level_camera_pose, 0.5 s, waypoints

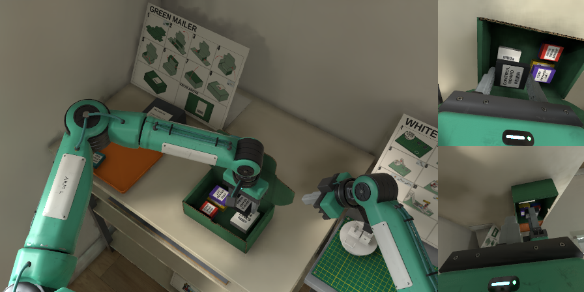R 224 925 559, -51 78 36, -59 0 -81, 0. L 64 1001 595, 0 100 1, -81 -1 58, 59. Base. Camera 1896, 0 78 62, 100 0 0
R556731390449578536441500419000 L516750399500600501419499558059 B500500500

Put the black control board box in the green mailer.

L516764399499600501419499558049
